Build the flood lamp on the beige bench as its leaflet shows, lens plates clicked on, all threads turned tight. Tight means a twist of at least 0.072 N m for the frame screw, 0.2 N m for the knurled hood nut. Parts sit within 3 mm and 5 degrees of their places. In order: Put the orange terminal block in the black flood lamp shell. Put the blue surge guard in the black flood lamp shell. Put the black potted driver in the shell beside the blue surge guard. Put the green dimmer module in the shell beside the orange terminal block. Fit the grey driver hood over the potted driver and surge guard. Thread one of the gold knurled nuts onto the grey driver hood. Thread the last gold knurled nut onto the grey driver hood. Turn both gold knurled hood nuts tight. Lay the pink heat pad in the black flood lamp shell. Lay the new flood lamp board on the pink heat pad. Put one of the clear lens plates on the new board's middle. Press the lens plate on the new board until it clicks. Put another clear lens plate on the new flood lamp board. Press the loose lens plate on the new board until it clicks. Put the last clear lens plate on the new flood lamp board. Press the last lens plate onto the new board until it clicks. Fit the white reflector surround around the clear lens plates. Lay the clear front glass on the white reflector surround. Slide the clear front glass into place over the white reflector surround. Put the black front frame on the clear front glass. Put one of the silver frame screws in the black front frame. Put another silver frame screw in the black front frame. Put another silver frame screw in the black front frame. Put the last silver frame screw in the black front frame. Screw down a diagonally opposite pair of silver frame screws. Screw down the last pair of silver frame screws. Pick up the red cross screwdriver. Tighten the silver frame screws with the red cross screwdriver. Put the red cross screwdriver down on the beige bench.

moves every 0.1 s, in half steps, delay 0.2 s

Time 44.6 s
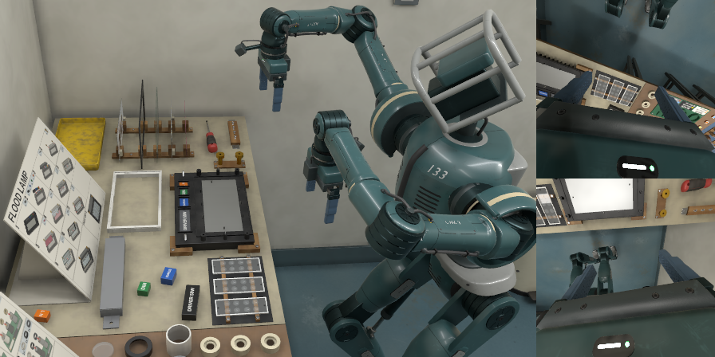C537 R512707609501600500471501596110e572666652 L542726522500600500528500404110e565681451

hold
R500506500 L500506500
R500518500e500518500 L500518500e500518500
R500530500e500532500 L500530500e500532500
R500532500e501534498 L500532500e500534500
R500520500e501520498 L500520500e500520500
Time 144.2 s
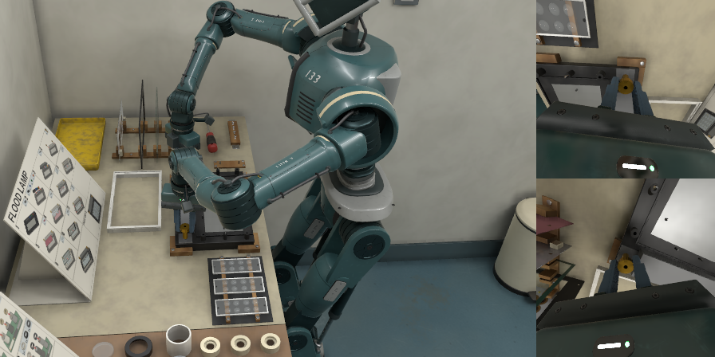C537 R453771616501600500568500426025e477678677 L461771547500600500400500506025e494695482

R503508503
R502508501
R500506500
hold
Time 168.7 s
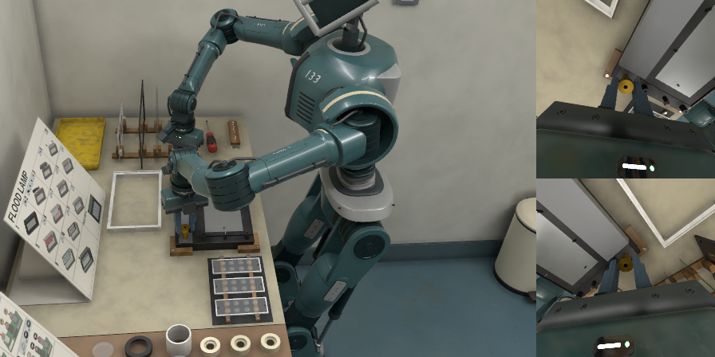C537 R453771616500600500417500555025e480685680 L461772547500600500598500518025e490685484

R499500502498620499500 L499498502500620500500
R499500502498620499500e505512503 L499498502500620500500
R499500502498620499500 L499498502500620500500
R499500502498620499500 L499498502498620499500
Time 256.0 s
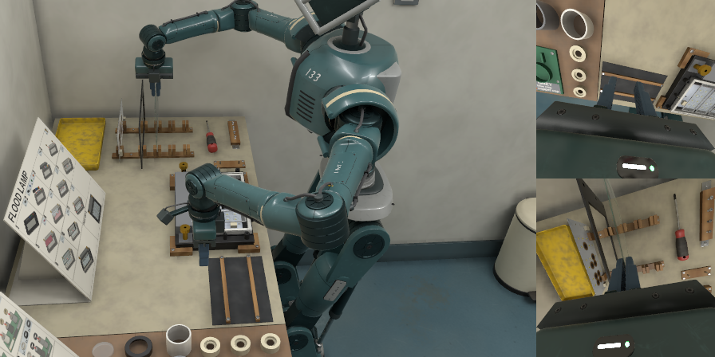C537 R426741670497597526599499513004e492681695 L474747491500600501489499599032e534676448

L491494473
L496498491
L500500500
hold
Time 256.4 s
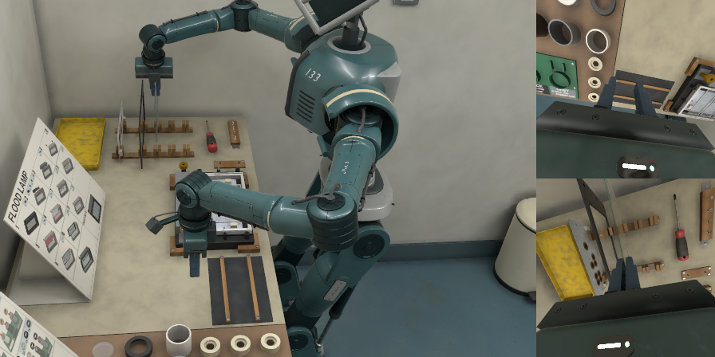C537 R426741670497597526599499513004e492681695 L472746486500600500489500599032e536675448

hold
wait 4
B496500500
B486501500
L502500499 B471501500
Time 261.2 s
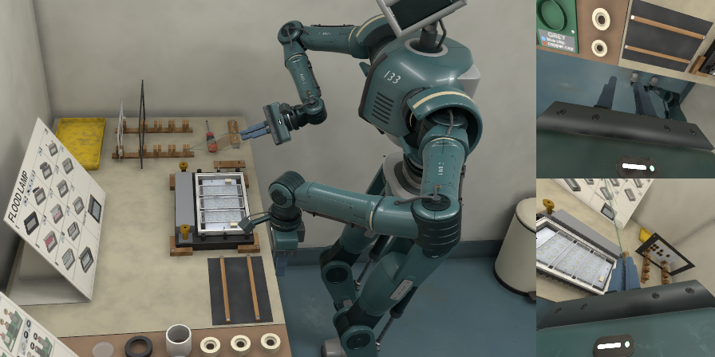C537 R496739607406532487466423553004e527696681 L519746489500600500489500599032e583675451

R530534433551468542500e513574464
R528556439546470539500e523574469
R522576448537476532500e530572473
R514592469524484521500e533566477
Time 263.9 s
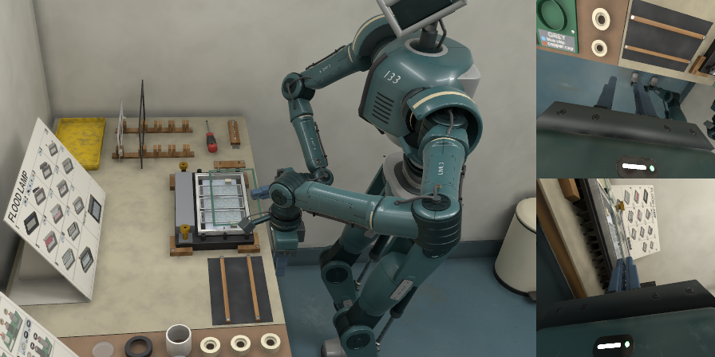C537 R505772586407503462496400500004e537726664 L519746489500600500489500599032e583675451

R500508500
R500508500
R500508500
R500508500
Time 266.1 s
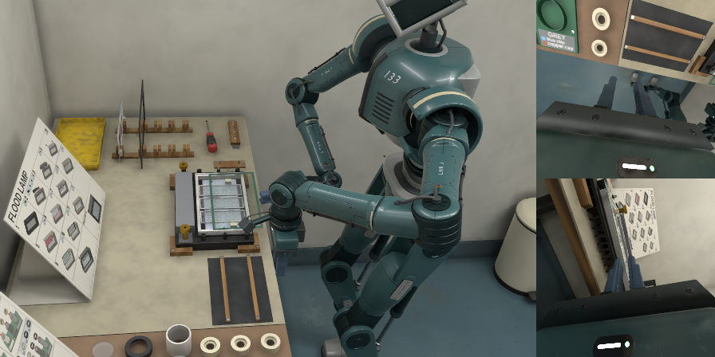C537 R512772585407503462497400500012e539728664 L519746489500600500489500599032e583675451

R475494493
R472498495e486488496
R469500498e486488496
R472502497e488490497
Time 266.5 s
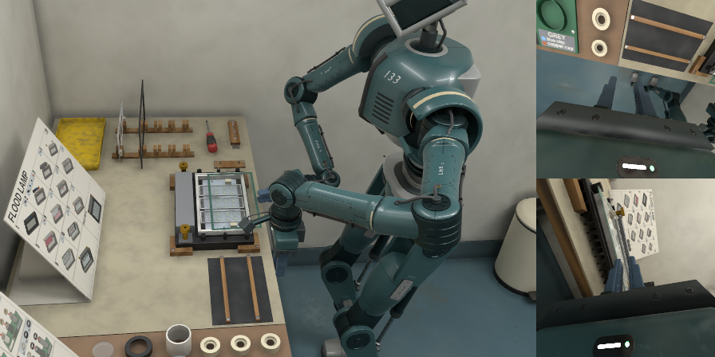C537 R508771584407502462497400500011e538727663 L519746489500600500489500599032e583675451

R474500497
R478500496
R482500497
R490500497
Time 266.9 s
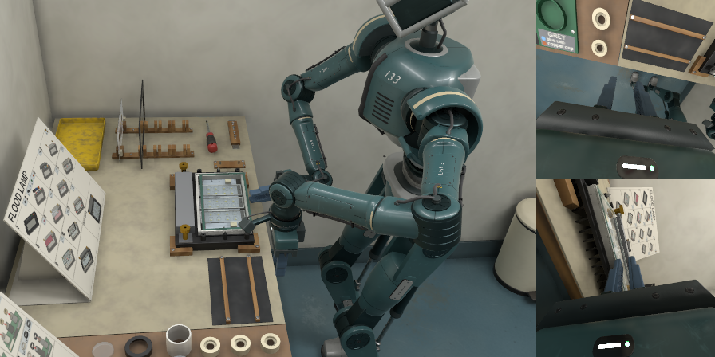C537 R502771583407502462498400500011e536725663 L519746489500600500489500599032e583675451

R494500498
hold
hold
hold
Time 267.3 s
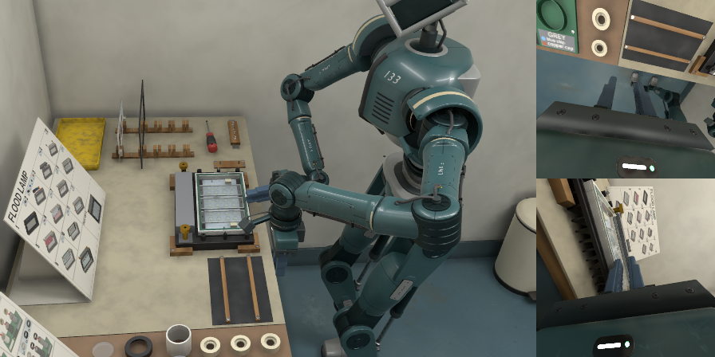C537 R501771583407502462497400500012e535725662 L519746489500600500489500599032e583675451

hold
R502500501
hold
R502502501
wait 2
R512484501
R523466506497500497519
R519452521487506488500
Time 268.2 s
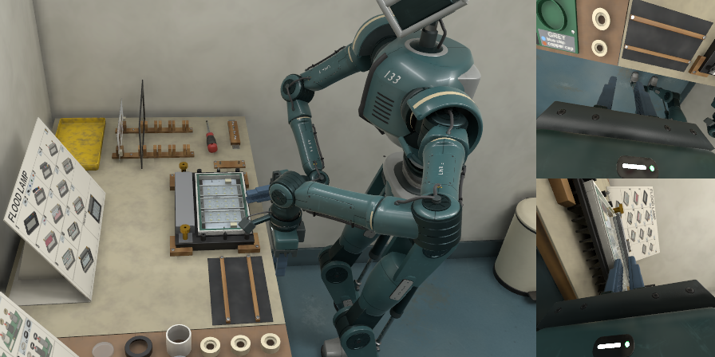C537 R502770583407502462497400500012e535725663 L519746489500600500489500599032e583675451

R502450540473514477500e501476546
R476462560456524462500e506468557
R456478575443532450500e513462569
R445486583436536444500e519456577
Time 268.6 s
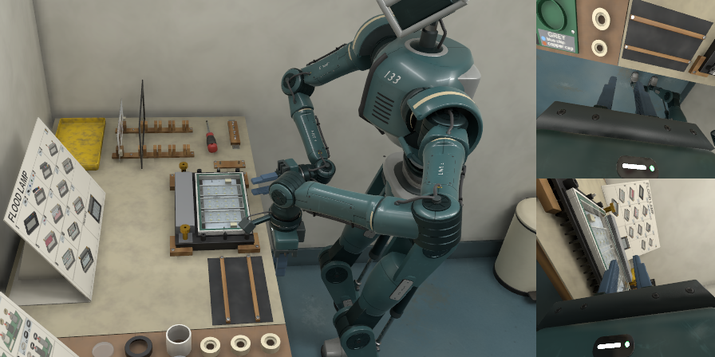C537 R504761588406509468486402514030e536720672 L519746489500600500489500599032e583675451

R444488583434536442500e523448580
R444486583434536442500e525440579
R446488581434536442500e530434576
R448488580434538442500e532432568
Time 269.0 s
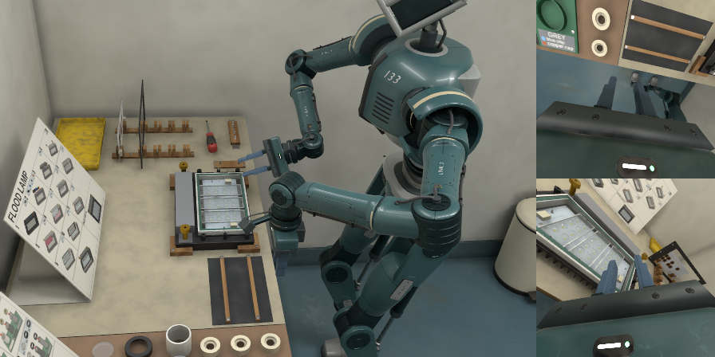C537 R492759605409537481459431560030e540710688 L519746489500600500489500599032e583675451

R448486580436540444500e532430560
R448484582439548447500
R447482585443558448500
R447482585452566453500
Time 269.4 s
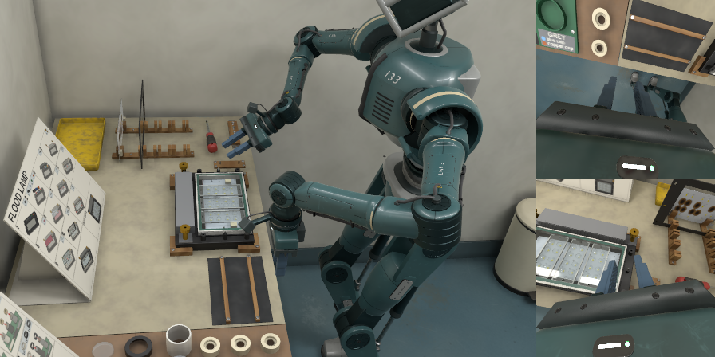C537 R480755624427566482468490594030e547696701 L519746489500600500489500599032e583675451

R449482586462574455500
R451484585470578457500
R451484585476582459500e470486482
R453482585478582459500e459486473
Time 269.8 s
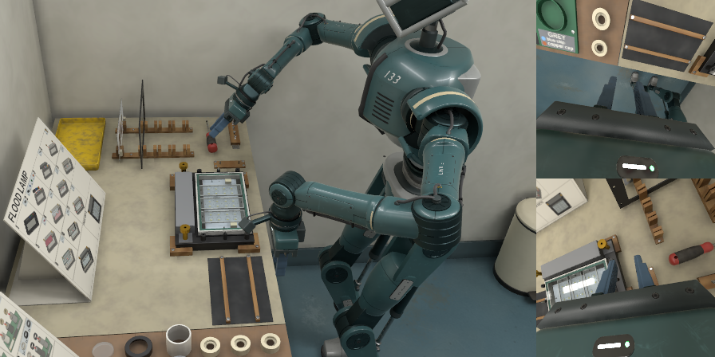C537 R470752639443582491513520597030e546691702 L519746489500600500489500599032e583675451

R454482583479584460500e457488468
R457482580479584460500e449494458
R458482576481582460500e443494448
R462482569482572464500e442492444
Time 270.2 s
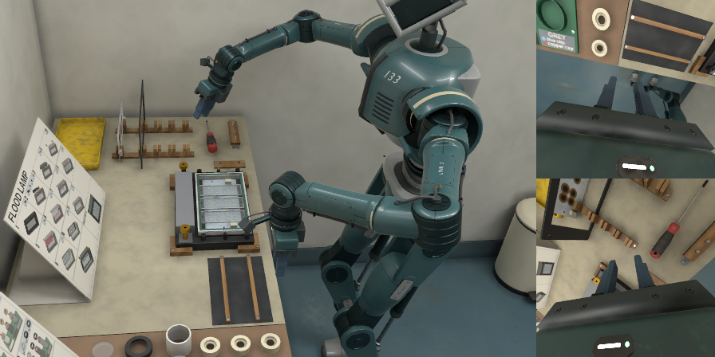C537 R458748659473596505577518562030e537688695 L519746489500600500489500599032e583675451

R467484557485562469500e447488441
R477490542490546477500
R484492529493532486500
R492496516498516493500
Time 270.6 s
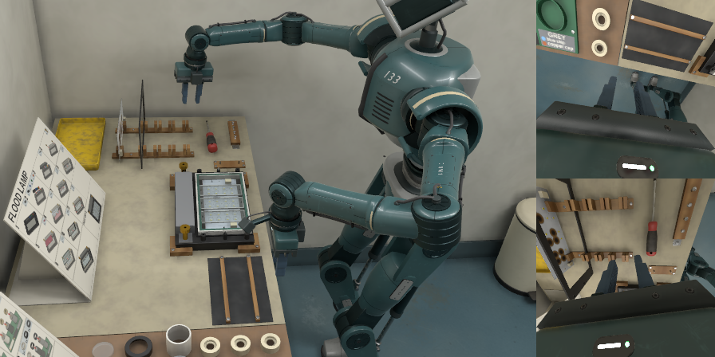C537 R451744670498600501598502520030e527686684 L519746489500600500489500599032e583675451

hold
hold
hold
B504500500
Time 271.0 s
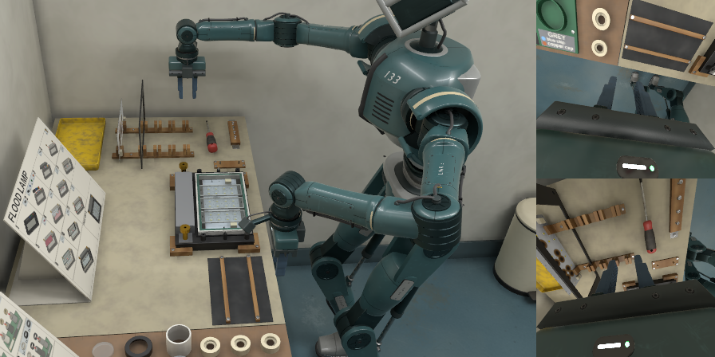C537 R450744672501600500599499513030e525686680 L519746489500600500489500599032e583675451

B515500500
B531499499
B546499499
R494506500 B555498499
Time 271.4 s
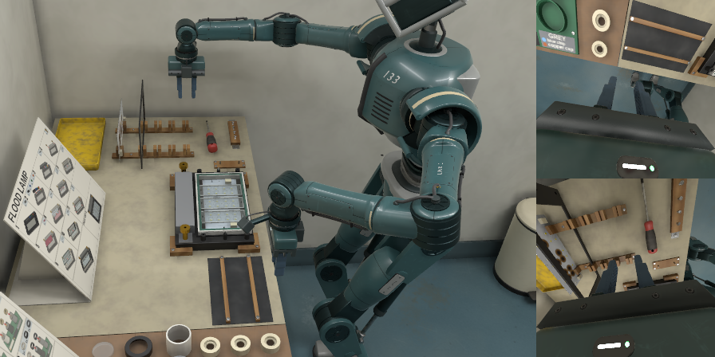C537 R447743672500600500599500513030e519686680 L516746489499600500489500599032e577675451

B558498499
B553498499
B543499500
B529500500
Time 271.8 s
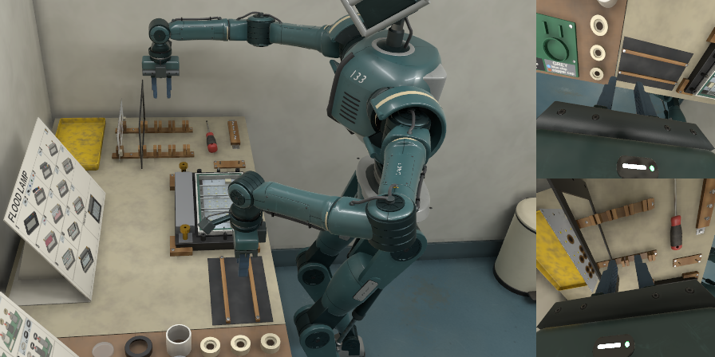C537 R422744670501600500599499513030e496686678 L490746487500600500490500599032e554675449

hold
hold
hold
hold
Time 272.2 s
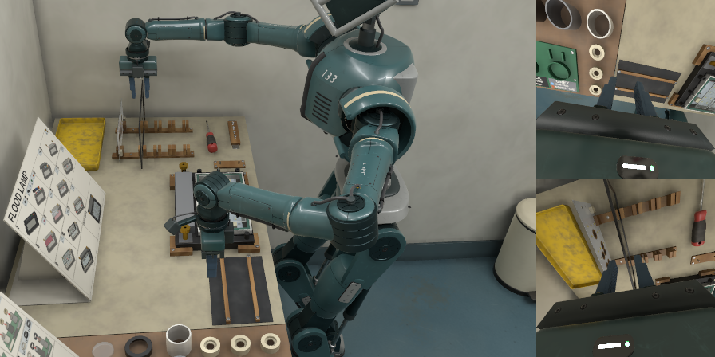C537 R414744669501600500599499513030e489686677 L482746486500600500490500599032e546675448

hold
hold
hold
R497518497 L501496513500510500500
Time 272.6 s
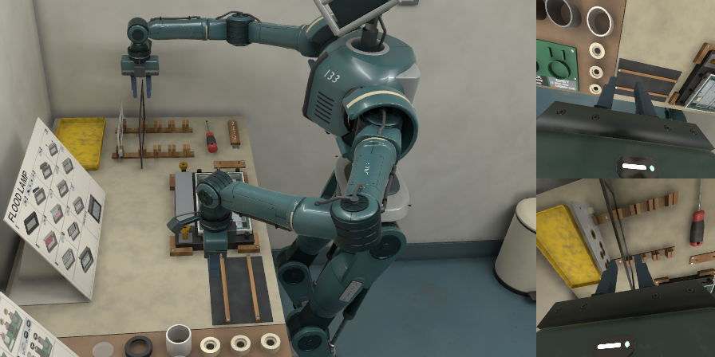C537 R415744670501600500599499513030e489686677 L483746486500600500490500599032e547675448

R491540494 L502494525500522500500
R493550494 L503490544500538500500
R496542499 L505486559500550500500
R499524502501500502500 L507480576500564500500
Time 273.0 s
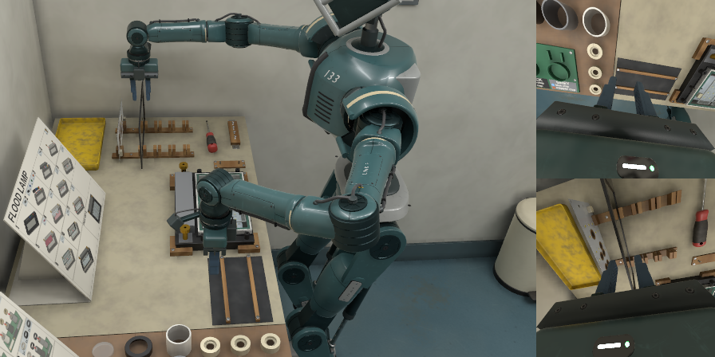C537 R414749669501600500599499513030e488688675 L483745489500600500500500600032e544675448

R500510500 L506478582500572500500
L507480576500568500500
L506484566500556500500e457488522
R500500500 L504488549500542500500
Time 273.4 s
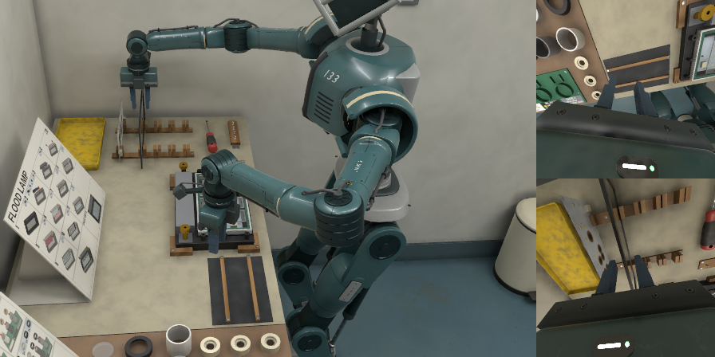C537 R413753669500600500599500513030e488690674 L484741505500600500545500589032e536674452

R500500500500500500470 L502492533500528500500
L502496517500514500500
hold
hold
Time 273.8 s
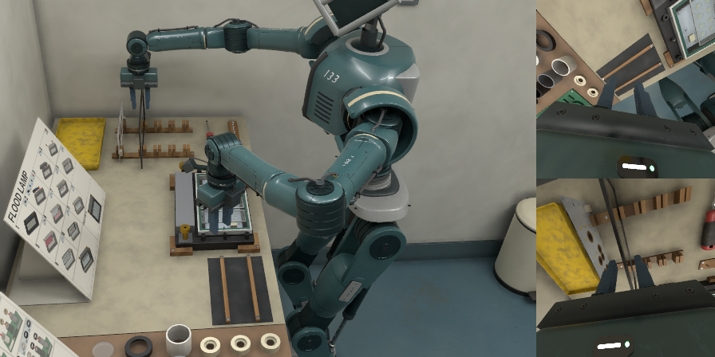C537 R413754669500600500599500513021e488690674 L485739515500600500568500573032e530673454

hold
hold
hold
hold
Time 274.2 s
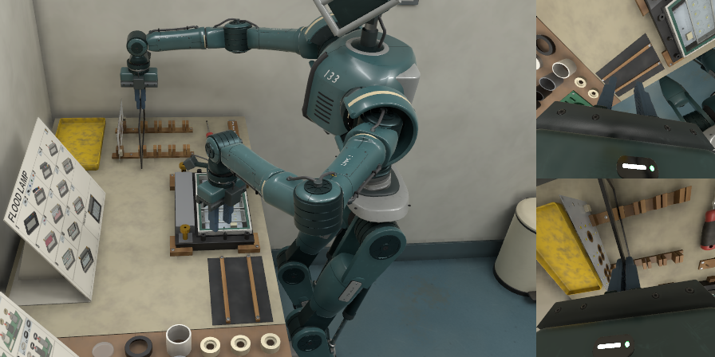C537 R414754669500600500599500513003e488690674 L485739515500600500568500573032e530673454

R500482500
R500460500
R500432500
R501416498498500499500
R506406491495502495500
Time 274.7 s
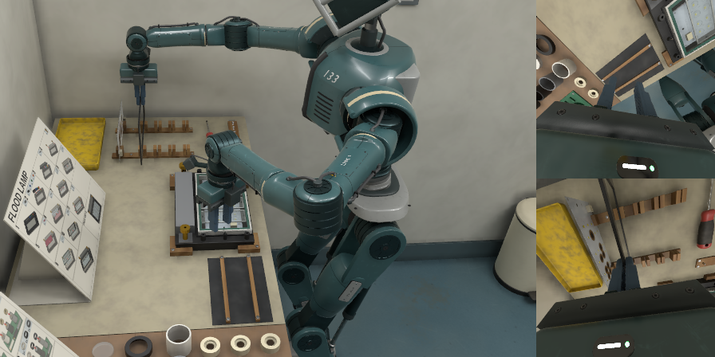C537 R414746669500600501599500513003e489687676 L485739515500600500568500574032e530673454

R518410478493506488500
R542440449486516474500e492472490
R563474423479522460500
R574500412477526453500
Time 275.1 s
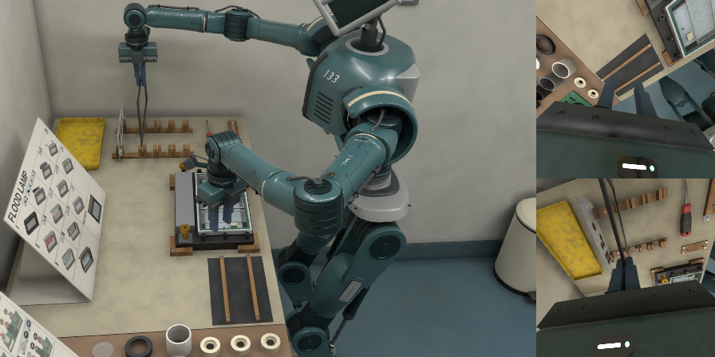C537 R418729664509599495599491508003e487680676 L485739514500600500568500574032e530673454

R575510408476526450500 L499498502500502500500
R575516408476526448500e496532483 L500496515500512500500
R576514406476526448500e498526491 L503492530500526500500
R573514407478526449500e504526499 L503488550500544500500
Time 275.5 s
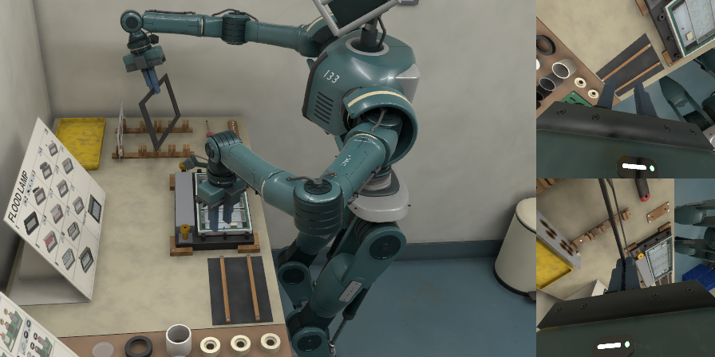C537 R433730645539588475591458494003e486685672 L485738515500600500570500571032e529673455

R573514409476526448500e510538503 L505484567500560500500
R571514409476526448500e514548504 L509478587500574500500
R569514408476526448500 L510474598500584500500
R569520410478522449500 L510474604500590500500
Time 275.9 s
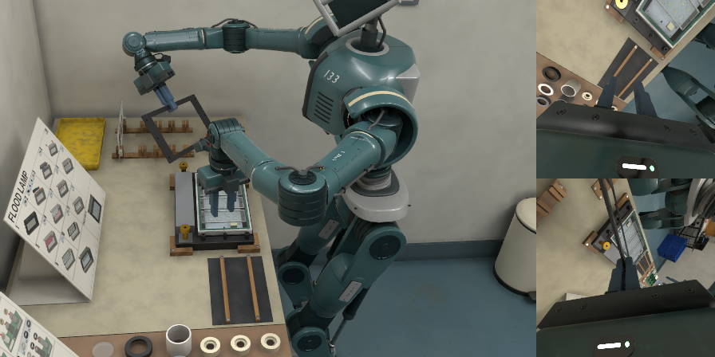C537 R448733627560564453568428488003e488692672 L486735529500600500592500538032e520671461

R566526414480520449500 L508474605500590500500
R563534417482516448500 L508474605500590500500
R559542422484512448500 L509476601500588500500
R555548430486508451500 L508484591500580500500e452486583
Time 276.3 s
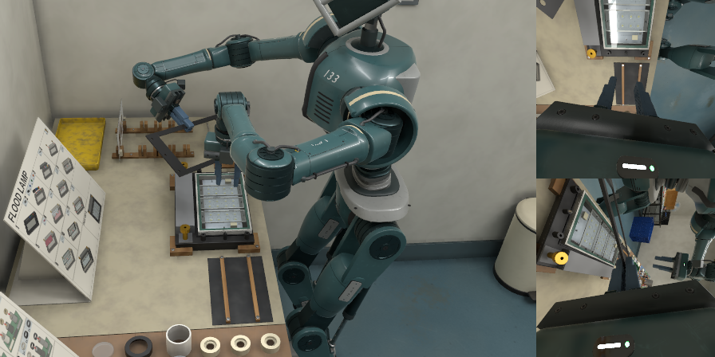C537 R462738609570533437536407491003e492705672 L488730551500600500597500474032e505669477

R547546438486506457500 L505494576500566500500
R537536452490504466500 L504512547500542500500
R526524465493502478500 L503526521500518500500
R513512481497502489500 L501522504
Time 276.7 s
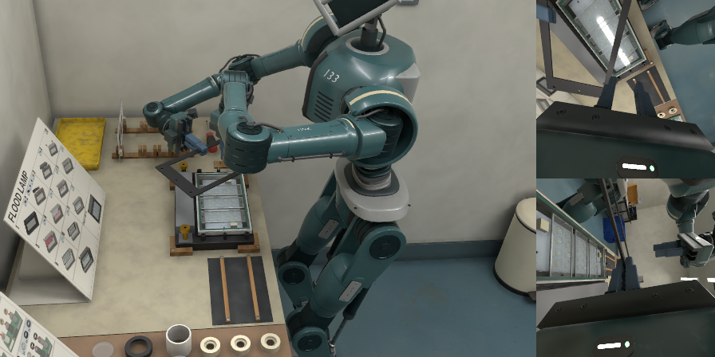C537 R472746596573505432506400499003e495717664 L489728566500600500574500433032e497667491

L499510502
L500502500502500501500
R499500502501500498500
R500500500
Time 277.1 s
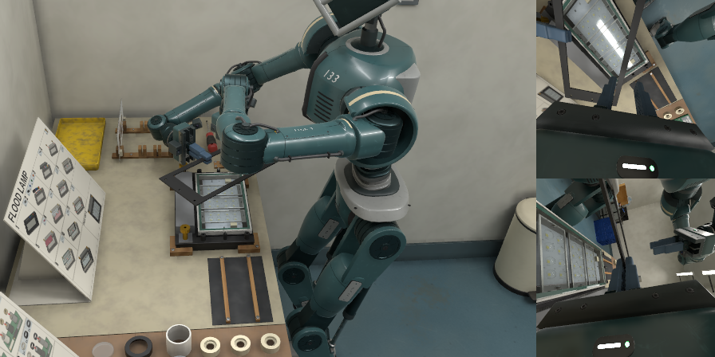C537 R474748594573501431501400500003e496719663 L489731567500600500573500432032e496669492

hold
R502498501498500499500
hold
L501502502
L508510510500502500500
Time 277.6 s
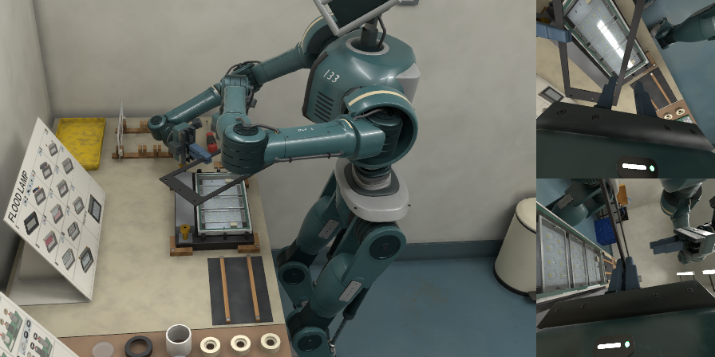C537 R474748594573500431500400500003e496719663 L489731567500600500573500432032e496669492

L513524520
R500500500 L522538528502502499500
L523548533502502499500
L519548523502502501500
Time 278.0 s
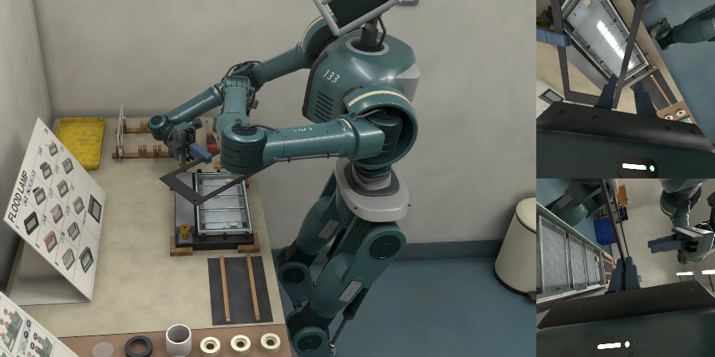C537 R474748594573500431500400500003e496719663 L491735570500600500572500431032e495672495

L509544513
L503538505
L500534500
L500530500
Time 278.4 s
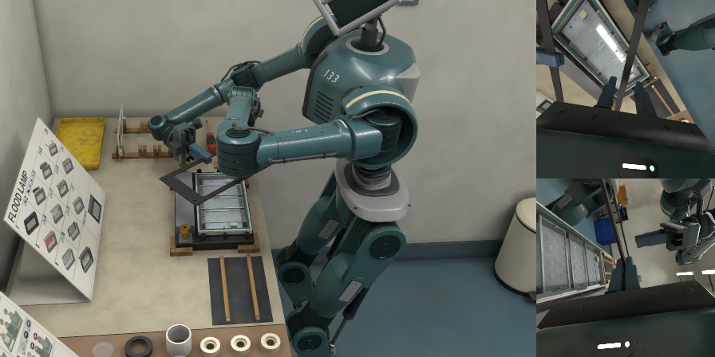C537 R474748594573500431500400500003e496719663 L494744574500600501572501430032e493677499

L500526500
L500516500
L500506500
hold
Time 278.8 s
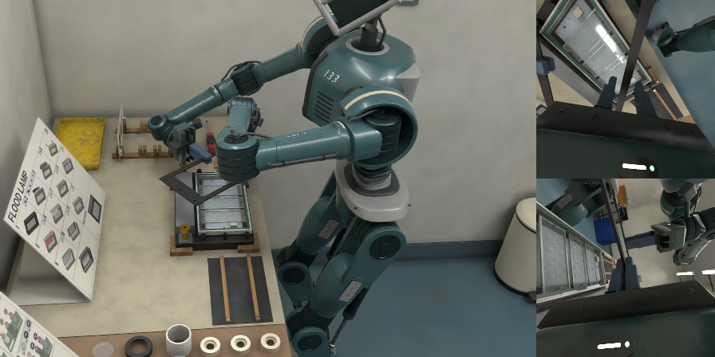C537 R474748594573500431500400500003e496719663 L494750574500600502572501430032e494680499

L500500500500500500468
hold
hold
hold
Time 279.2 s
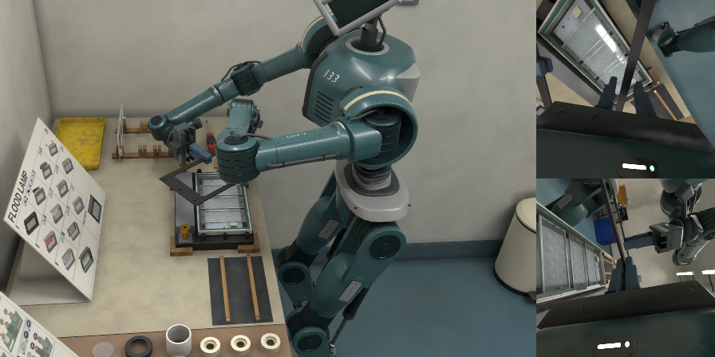C537 R474748594573500431500400500003e496719663 L494751574500600502572501430022e494680499

hold
hold
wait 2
R500500500500500500517
hold
